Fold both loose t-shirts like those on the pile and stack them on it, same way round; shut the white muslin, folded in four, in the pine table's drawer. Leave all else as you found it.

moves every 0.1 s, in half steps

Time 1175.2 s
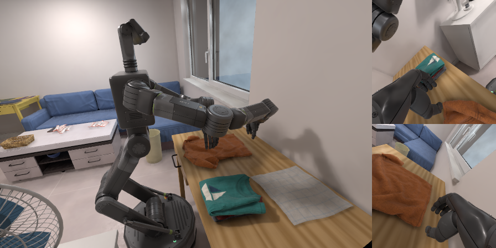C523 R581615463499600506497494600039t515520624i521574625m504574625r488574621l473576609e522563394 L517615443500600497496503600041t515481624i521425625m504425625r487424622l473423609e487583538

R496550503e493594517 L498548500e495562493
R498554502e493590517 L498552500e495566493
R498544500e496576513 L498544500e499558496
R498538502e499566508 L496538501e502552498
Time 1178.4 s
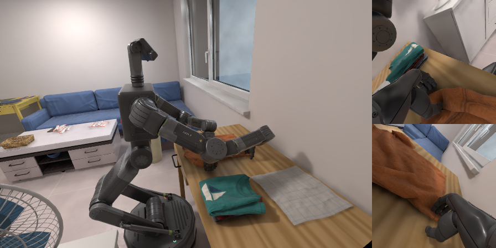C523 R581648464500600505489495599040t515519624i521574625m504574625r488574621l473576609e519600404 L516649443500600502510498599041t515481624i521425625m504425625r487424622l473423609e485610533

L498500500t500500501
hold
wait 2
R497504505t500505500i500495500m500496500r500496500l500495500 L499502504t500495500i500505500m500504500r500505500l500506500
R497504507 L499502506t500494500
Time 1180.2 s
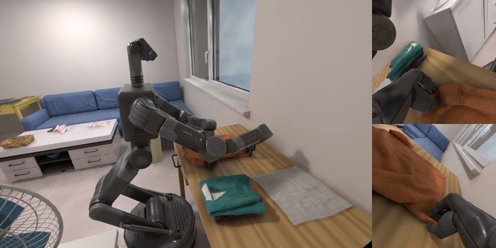C523 R581648468500600505489495599011t514528625i521552626m504556625r488558621l472556609e519600407 L517649447500600502510498599009t515466624i521444626m504441625r487448622l472443609e484610536

Rt501508500i500494499m500495500r500496500l500495500 L499506506t500497501i500506500m500504501r500506499l500505500
R497508505t501509499m500495500r500496500l501495500 Lm500505500l501505500
Rt501510499m500495500r500496500l501496500 Lt500496500i500507499m500505500l501505500
R496508503500500502500t501510499m500495500r500496500 L499506504t500494500i500507498m500506500
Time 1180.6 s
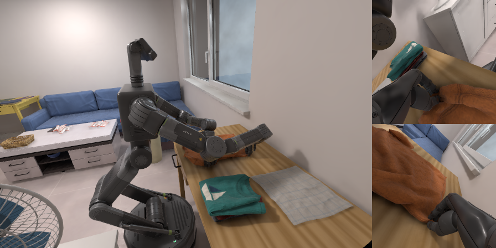C523 R581648469500600505489495599002t514532625i521547624m504550626r488554621l472550609e519600407 L517649447500600502510498599002t515464625i521448626m504446625r487453621l472449609e484610536

Rr500496500 Lt500494500m500505500
Rt502517495i499494498m500496498r500494500 Lt500499500m500506500
Rt503529489i499488495m500493496 Lt501490497i499507497m500503498
Rt505538482i498483491m501491494r500497500 Lt502478491i498514494m501506496
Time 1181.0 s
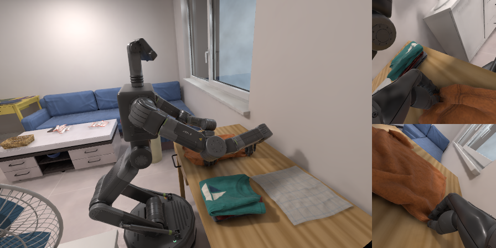C523 R581648469500600505489495599000t515534626i521548625m504548625r487548622l473549609e520600407 L517648447500600502510498599000t515463625i522449626m504450626r487453621l473451609e484610537

Rt505537483m501491495 Lt504467485i497519491m501508494
Lt504466483i497521490m501509495
Lt504466484
Rt505534484i497482491 Lt504467484
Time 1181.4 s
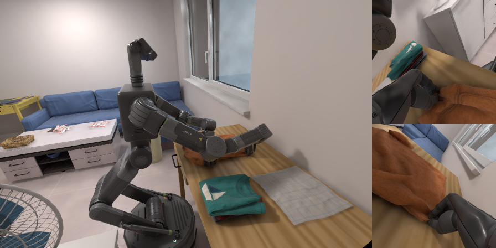C523 R581649469500600505489495599000t513537625i521548625m502547625r488547621l473549609e519600407 L517649447500600502510498599000t515461625i521449626m505450625r487453621l473451609e484610537

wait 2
R498504500 L498502500
R500500500498500500500 L496498499498498500500
R500498500498498500500 L493492497498496500500
R500494500 L491488495498496500500
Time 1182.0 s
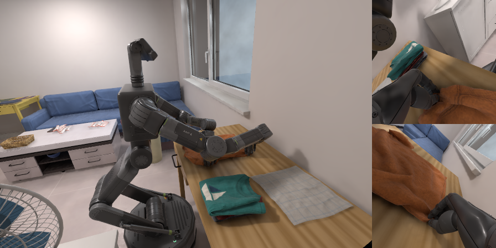C523 R581649469500600504489496599000t513537625i522548625m502547625r488547621l473549609e520599408 L516648447500600501509499600000t514461625i521449626m505450625r487453621l473451609e484610537

R500492500 L491488493498496500500
R502490502498498498500 L489488492498494498500
R502490502 L489490492498494498500
R502490502 L489494494500494500500
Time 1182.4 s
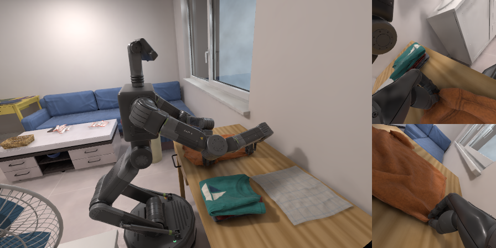C523 R582647469500600503487497599000t513537625i522548625m502547625r488547621l473549609e520598408 L514646445500600500505500600000t514461625i521449626m505450625r487453621l473451609e483611537

R504494501 L489496494500492500500
R507494503500498500500 L487496492500492500500
R507494503 L489496492500492500500
R506496501500498500500 L489496492500494500500
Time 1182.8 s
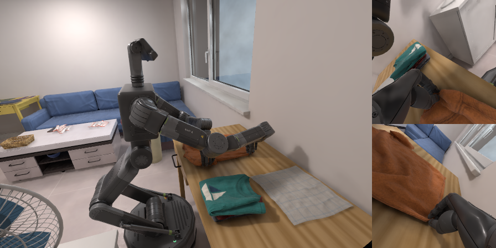C523 R583646469500600503486497599000t513537625i522548625m502547625r488547621l473549609e522597410 L513646444500600500500500600000t514461625i521449626m505450625r487453621l473451609e483612536

R506498501 L491496493500494500500
R506496501 L491498495
L494498499500496500500
hold
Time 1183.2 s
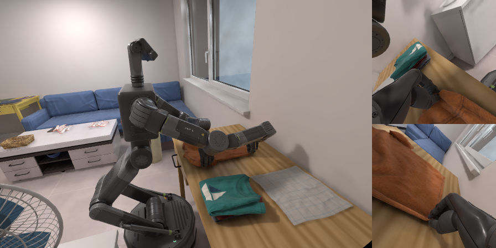C523 R585646469500600503486497599000t513537625i522548625m502547625r488547621l473549609e522595412 L511645442500600500496500600000t514461625i521449626m505450625r487453621l473451609e482612536

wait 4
R498498502
hold
R498496502 L496494503
R497494505 L497488505
R497492507 L497480507500498500500
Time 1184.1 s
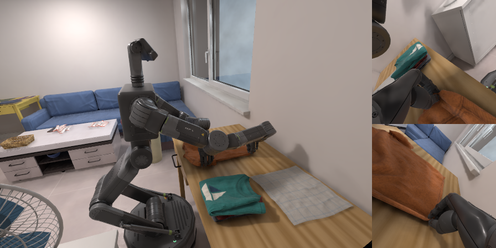C523 R585646469500600503486497599000t513537625i522548625m502547625r488547621l473549609e522595412 L511645443500600500496500600000t514461625i521449626m505450625r487453621l473451609e482612536

R497490507 L497478509500496500500
R497488507 L496476511
R495488507 L494476513500496500500
R495490509 L494476515
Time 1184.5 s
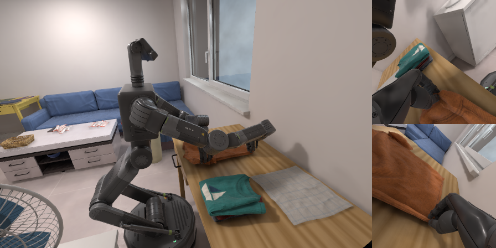C523 R584644470500600503486497599000t513537625i522548625m502547625r488547621l473549609e523595412 L511640445500600500494500600000t514461625i521449626m505450625r487453621l473451609e483611538

R495490509 L495476517500496500500
R496490511 L495476517500496500500
R496490511 L493478519500496500500
R494490513 L493480521500496500500
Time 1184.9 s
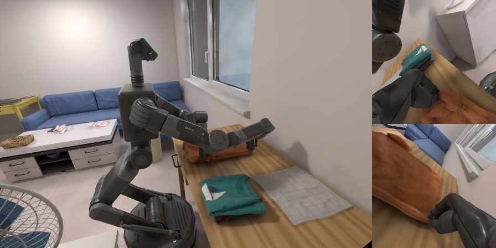C523 R584643472500600503486497599000t513537625i522548625m502547625r488547621l473549609e523595413 L510636448500600500491500600000t514461625i521449626m505450625r487453621l473451609e483610541

R494490513 L492480526500496500500
R494490515500498500500 L492480528500496500500
R496492515 L491480532500496500500
R496492515500498500500 L491480534500496500500
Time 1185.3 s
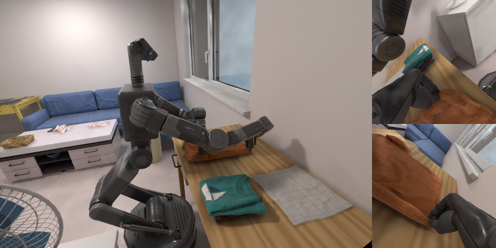C523 R583642475499600503485497599000t513537625i522548625m502547625r488547621l473549609e523594414 L509632453500600500488500599000t514461625i521449626m505450625r487453621l473451609e482609546

R494492515 L490482536500496500500
R494492515 L490486536500496500500
R494494515500498500500 L490488536500496500500
R494494515 L490492536500496500500
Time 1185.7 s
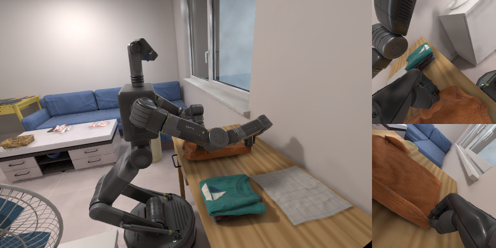C523 R583641478499600503484497599000t513537625i522548625m502547625r488547621l473549609e523594416 L507629461500600500485500599000t514461625i521449626m505450625r487453621l473451609e480609552

R494496515 L489496534500496500500
R494500515 L489502534
R494500515 L489506534500496500500
R494500515 L490508536
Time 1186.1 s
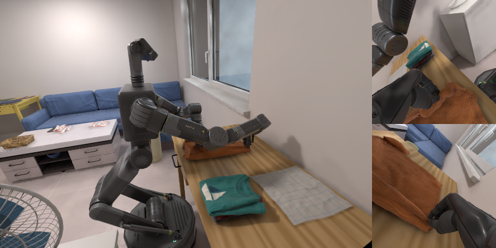C523 R582641481499600503484497599000t513537625i522548625m502547625r488547621l473549609e523593418 L505630468500600500483500598000t514461625i521449626m505450625r487453621l473451609e476609559

R494502515 L492510536500496500500
R494502513 L491512534
R494502513 L491516532500498500500
R496502513 L490514528500496500500
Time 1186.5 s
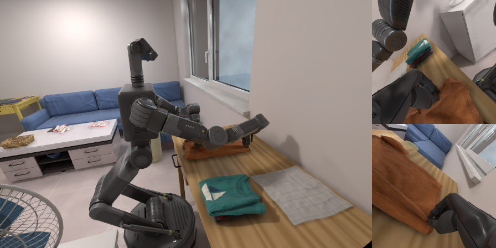C523 R581641484499600503484497599000t513537625i522548625m502547625r488547621l473549609e523594420 L504633475500600500481500598000t514461625i521449626m505450625r487453621l473451609e470610565

R496504511 L492514526
R496504511 L492514524
R495504509 L493516521502498500500
R495504509 L495516519500496500500
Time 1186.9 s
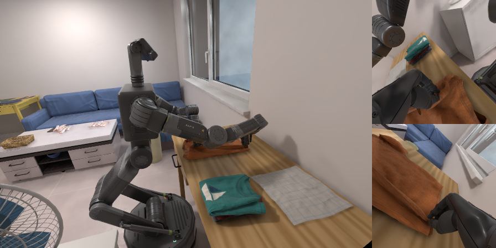C523 R581643486499600503484497599000t513537625i522548625m502547625r488547621l473549609e523594422 L502636480500600500479500598000t514461625i521449626m505450625r487453621l473451609e465610569

R495504507 L495518517500496500500
R495504507 L495516517
R497504507 L494516515500498500500
R497504507 L496516513500498500500
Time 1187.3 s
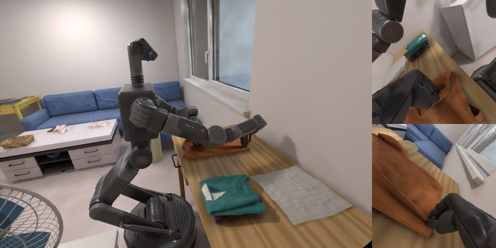C523 R580644488499600503484497599000t513537625i522548625m502547625r488547621l473549609e523594423 L502640483500600500477500597000t514461625i521449626m505450625r487453621l473451609e461611572

R497504505 L497516509
R498502502 L497510507
hold
hold
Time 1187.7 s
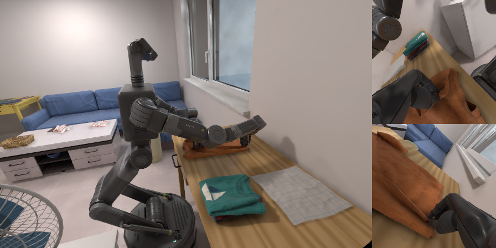C523 R580645489499600503484497599000t513537625i522548625m502547625r488547621l473549609e522594424 L501642485500600500476500597000t514461625i521449626m505450625r487453621l473451609e459611573

hold
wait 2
L499498496500498500500
hold
hold
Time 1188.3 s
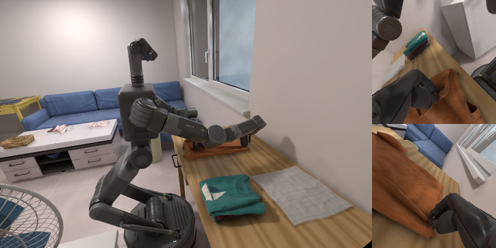C523 R580645489499600503484497599000t513537625i522548625m502547625r488547621l473549609e522594424 L501642484500600500475500597000t514461625i521449626m505450625r487453621l473451609e459611573

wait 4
R497498505
R496498511 L498500498
R494498515
R494498513 L498500500
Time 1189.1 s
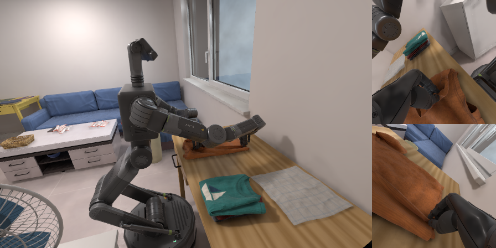C523 R580645490499600503484497599000t513537625i522548625m502547625r488547621l473549609e522594425 L501642484500600500475500597000t514461625i521449626m505450625r487453621l473451609e459611573

L498500500
R496498503
R498498500
hold
hold
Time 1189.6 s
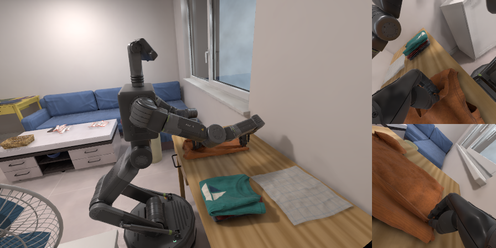C523 R579645491499600503484497599000t513537625i522548625m502547625r488547621l473549609e522594426 L501643484500600500475500597000t514461625i521449626m505450625r487453621l473451609e459611573

Rt505529487i497486494m502495497r500502500l499502500 Lt504471486i498518492m500506496r500497501l499498500
R498496502t503512495i499500499m501505500r499511501l498509501 L498498500t502488495i499503498m499495499r499489501l498490501
Rt502493499i500518502m500518501r499519501l499520501 Lt501509500i500487500m500487500r499480501l498483501
R497498505t502485500i499523501m501522501r499520500l500522500 L498498502t501518500i500482500m500483500r499479500l500479500
R497498505t502481500i499521499m502519500r501514500l501515499 L497498505t501521501i500483500m501486500r501485500l501486499
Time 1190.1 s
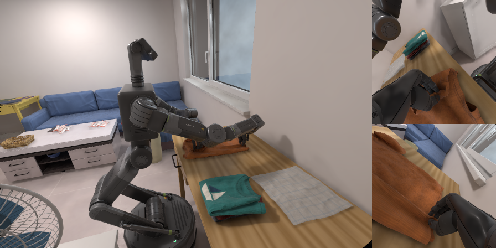C523 R579645492499600503484497599013t515534624i522561626m503562626r487563622l471566610e522594426 L501643485500600500475500597012t515466624i521439626m504439625r486436622l471436610e459611573

R495498507t500488501i499511499m501510500r501508499l501507499 L497498507t500513500i500489499m500489500l501492499
R495498509t500496500i499503499 L495498509t500503500i500496499m500495500l501496500
R494498511m499500500 L496498511
R494498513t500501500i500499500m500499500r500501500 L494498513
